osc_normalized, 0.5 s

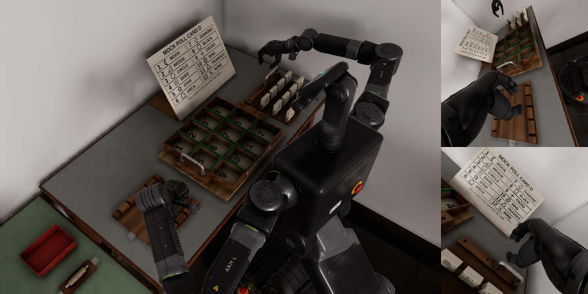R 578 -377 160, 25 8 -96, 89 37 26, 31, tips 14 24 124, 24 70 126, 6 70 125, -10 40 66, -21 39 60. L 255 347 165, 0 0 -100, -54 84 0, 30, tips 15 -25 124, 24 -70 125, 7 -69 125, -10 -41 66, -22 -39 60. Base. Camera -261 634 1150, 48 -42 -77, -66 -75 1

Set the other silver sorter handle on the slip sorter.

[0.122, -0.405, -0.314, 0.048, -0.035, -0.233, 0.34, 0.000, 0.000, 0.000, 0.000, 0.000, 0.000, 0.000, 0.000, 0.000, 0.000, 0.000, 0.000, 0.000, 0.000, 0.000, -0.001, -0.002, 0.001, 0.000, 0.000, 0.000, 0.37, 0.000, 0.000, 0.000, 0.000, 0.000, 0.000, 0.000, 0.000, 0.000, 0.000, 0.000, 0.000, 0.000, 0.000, 0.000, 0.000, 0.000, 0.000]
